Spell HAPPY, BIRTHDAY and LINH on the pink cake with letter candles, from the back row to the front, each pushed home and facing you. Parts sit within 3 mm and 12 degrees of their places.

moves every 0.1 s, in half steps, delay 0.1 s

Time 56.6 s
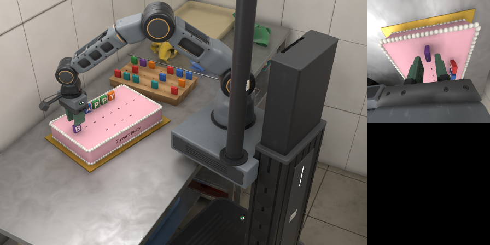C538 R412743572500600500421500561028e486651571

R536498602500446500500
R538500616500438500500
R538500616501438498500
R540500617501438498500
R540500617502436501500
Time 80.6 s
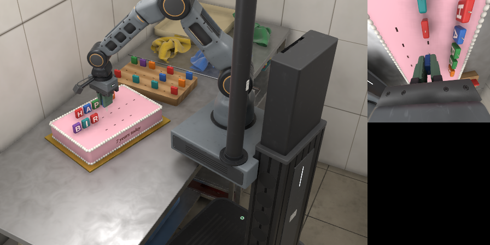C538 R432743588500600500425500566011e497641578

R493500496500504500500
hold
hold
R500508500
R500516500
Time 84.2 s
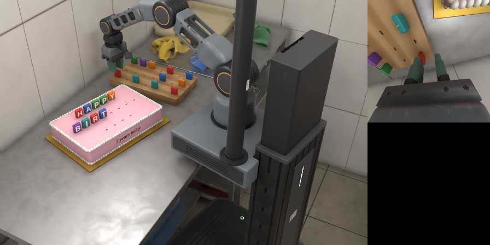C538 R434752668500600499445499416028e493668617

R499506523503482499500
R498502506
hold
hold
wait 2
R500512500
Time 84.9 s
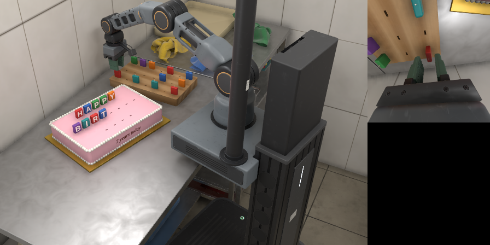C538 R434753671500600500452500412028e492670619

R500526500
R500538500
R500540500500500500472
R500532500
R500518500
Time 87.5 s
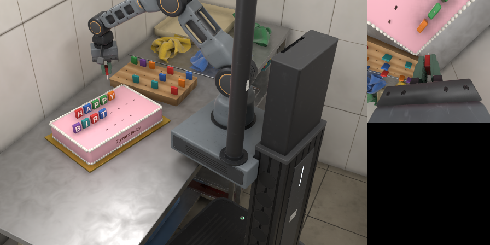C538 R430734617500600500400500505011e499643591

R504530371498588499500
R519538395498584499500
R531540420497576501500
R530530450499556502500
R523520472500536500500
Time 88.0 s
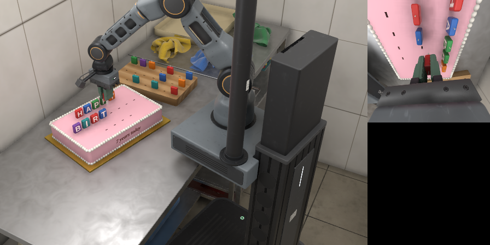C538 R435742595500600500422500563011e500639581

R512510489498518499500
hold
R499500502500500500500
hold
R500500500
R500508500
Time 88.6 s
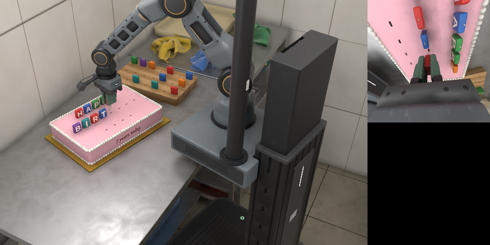C538 R437744594500600500427500569011e500639581

R500516500
R500524500
R500528500
R500530500
R500528500
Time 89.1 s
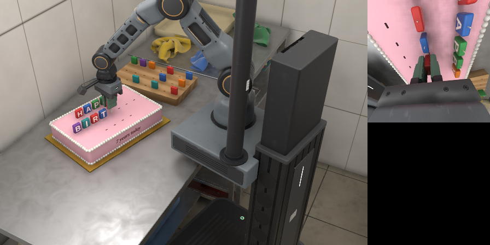C538 R437749594500600500427500569011e497641581

R500522500
R500514500500500500517
hold
hold
hold
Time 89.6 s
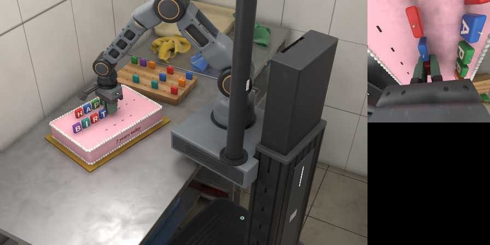C538 R437753594500600500427500569021e495643582

hold
hold
hold
hold
R500488500
R502474501
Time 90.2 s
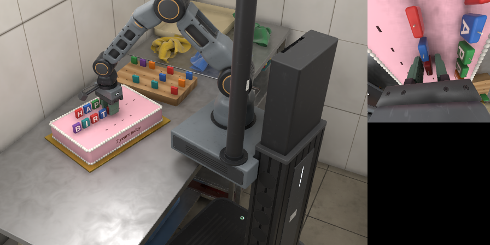C538 R437753594500600500427500569028e496643582

R501460503
R500454507500496500500
R502464526500486500500
R508478550500476500500
R510492583500460500500
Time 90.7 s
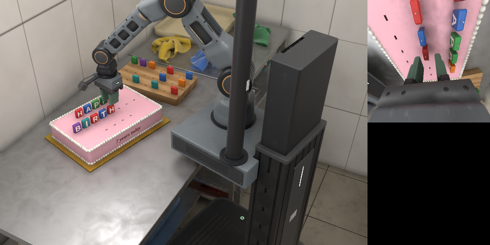C538 R438743602500600499418500558028e501639583

R512498609502446501500
R514500624502438501500
R516500628501436498500
R516500625501438498500
R516502625502436501500
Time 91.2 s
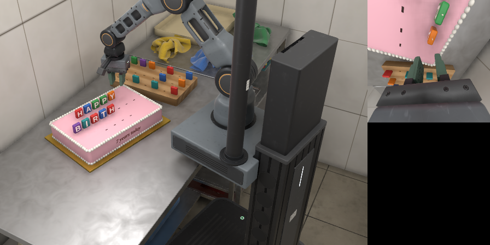C538 R441743632500600499401500510028e501643597

R515502627502436501500
R515500627503436499500
R515504627503436499500
R514512624502436501500
R514522624500436500500
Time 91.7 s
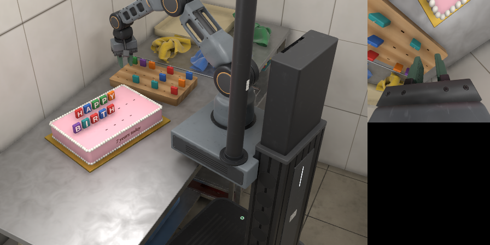C538 R445744666499600499413499452028e500655615

R512530623501438498500
R512534616503442499500
R511534603502448501500
R509526578502460501500
R505518554502472501500
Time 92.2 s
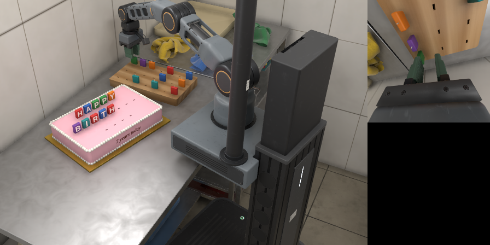C538 R449752695500600499446499416028e500682631

R500508526502486501500
hold
hold
hold
R500500500
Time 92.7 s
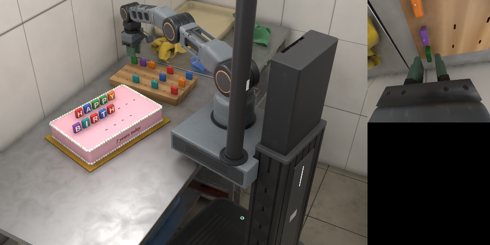C538 R449753699499600500452499412028e500688632

hold
R500504500
R500514500
R500528500501500498500
R500538500
R498538499500500500472
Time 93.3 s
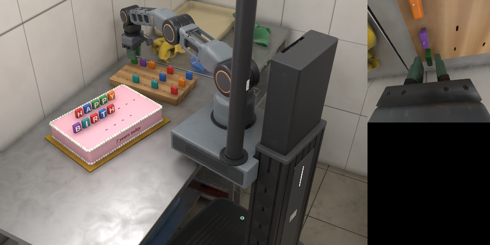C538 R449759699500600500452500412028e499691633

R500526500
R500514500
hold
hold
hold
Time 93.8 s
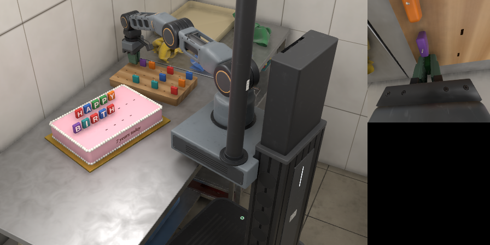C538 R449762699500600500452500412011e499694633

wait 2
R500484500
R500466500
R501442498
R501428498
R500424500
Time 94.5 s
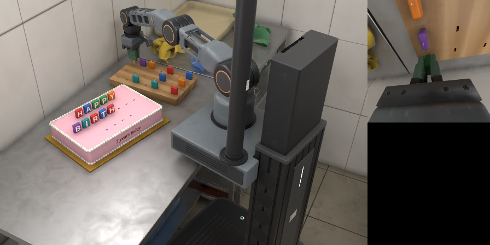C538 R449753699500600500452500412011e500687632

R499436497
R500458481500510500500
R501480458500520500500
R503492430500534500500
R504498407498546499500
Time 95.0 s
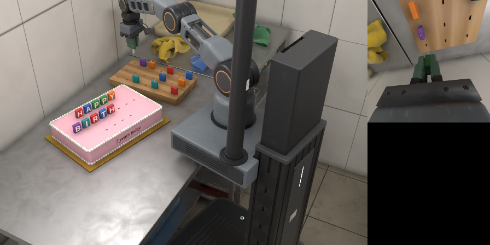C538 R449741692500600500443500418011e501669626

R504500388498554499500
R505502376497560501500
R505502369497564501500
R506500367498564499500
R506500367498564499500
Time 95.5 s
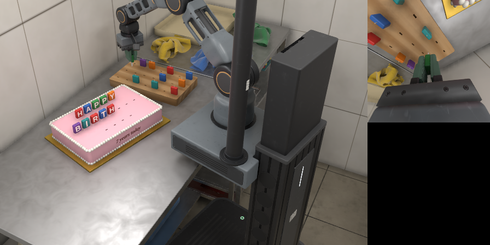C538 R450741660500600500408500460011e504647608

R505502369497564501500
R505502369497564501500
R505502369498566499500
R500502373498566499500
R491504379497566501500
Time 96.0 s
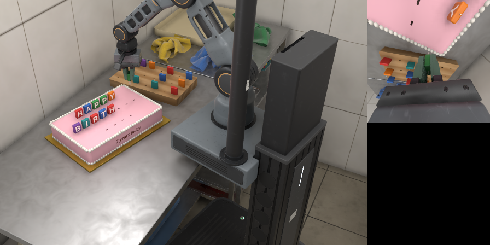C538 R451741622500600501403499526011e508636591

R479508398497562501500
R466512418498558499500
R464512443498546499500
R473508465498530499500
R487504484499516502500
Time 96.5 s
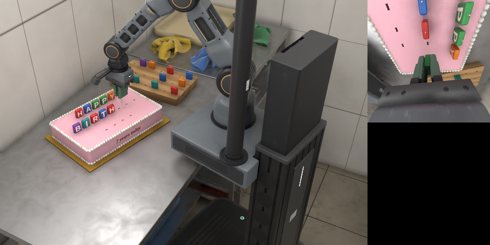C538 R445743602500600500424500565011e504636583

hold
hold
R499508502
R497516501
R497524501
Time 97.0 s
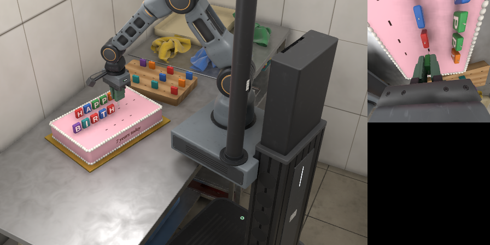C538 R443745601500600500427500568011e503637584

R500528500
R500530500
R500528500
R500520500
R500514500498500499517
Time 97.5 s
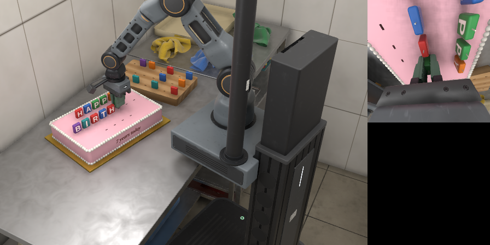C538 R443753601500600500427500568011e499640585

R500508500
hold
hold
hold
hold
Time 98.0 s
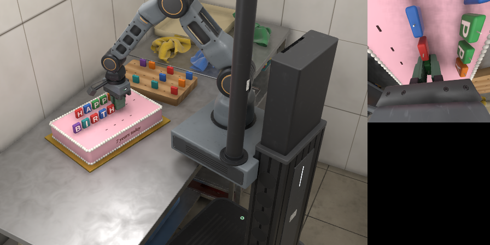C538 R443754601500600499427501568022e498641585

hold
hold
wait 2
R500486500
R500474500
R502460501
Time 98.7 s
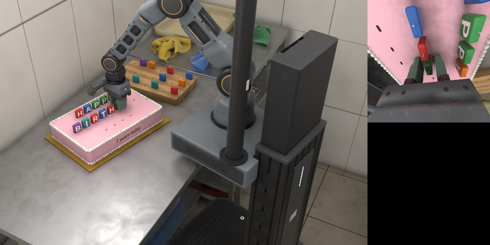C538 R443751601500600499427500568028e500640585

R504456505500496500500
R518464519500486500500
R538478537500472500500
R561490560500452500500
R579498576503436499500
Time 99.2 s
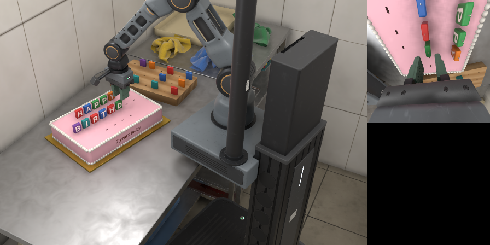C538 R449743607500600499417500556028e508634586

R587500586503430499500
R592500589501428498500
R591502591500428500500
R591502591500428500500
R592506589501428498500
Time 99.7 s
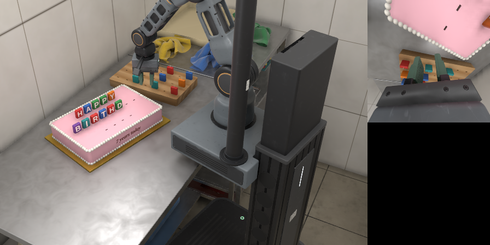C538 R476743633499600499401499486028e520631595

R594512590503426499500
R594522593503426499500
R591530591501428498500
R585534585501430498500
R578534578501436498500
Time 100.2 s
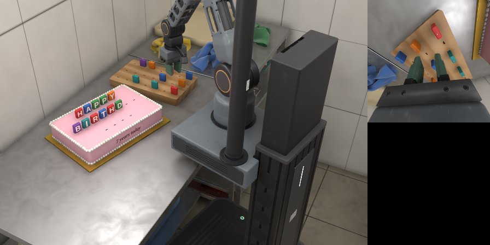C538 R500749657499600499432499427028e527635608

R560526558503454499500
R537516539503472499500
R517506518501486498500
R504502505501496498500
hold
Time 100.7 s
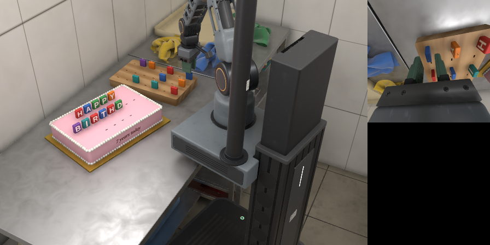C538 R509753666500600499452499412028e530638614

R500500500
R500502500
R500512500
R500524500
R502534501
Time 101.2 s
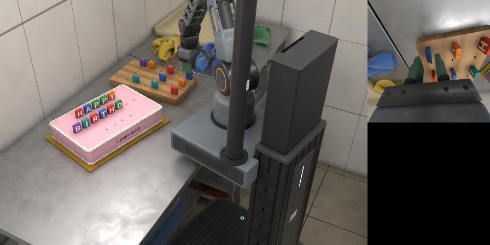C538 R509756666500600500452500412028e529640616

R502538501500500500472
R500528500
R498516499
hold
hold
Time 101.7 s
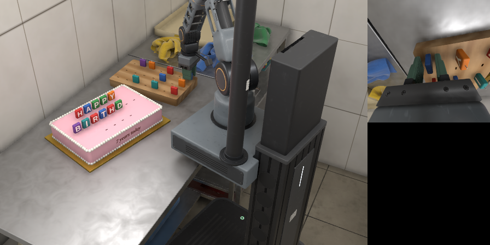C538 R509762665500600500452500412028e527643620

hold
hold
hold
hold
R502486501
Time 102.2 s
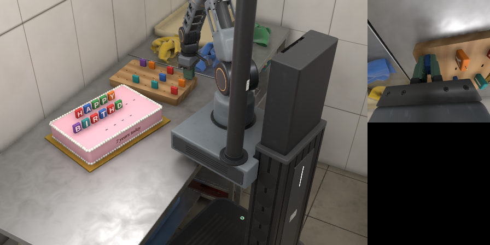C538 R509762665500600500452500412011e527643620

R502468501
R500444500
R500428500
R501426498
R498436496500502500500
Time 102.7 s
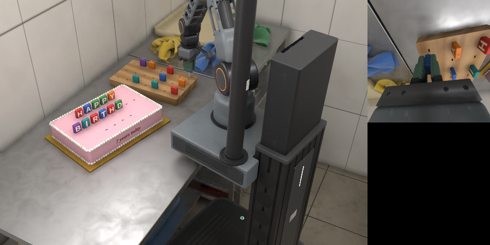C538 R510747666500600500452500412011e531636611

R486458488500512500500
R472482474500524500500
R450496453500542500500
R429500434499560502500
R418500425499568502500
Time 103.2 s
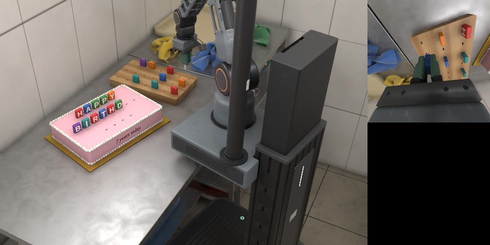C538 R501741658500600500432501427011e529632603

R416500421499572502500
R414500420499576502500
R414500420499576502500
R414500420499574502500
R414500420499574502500
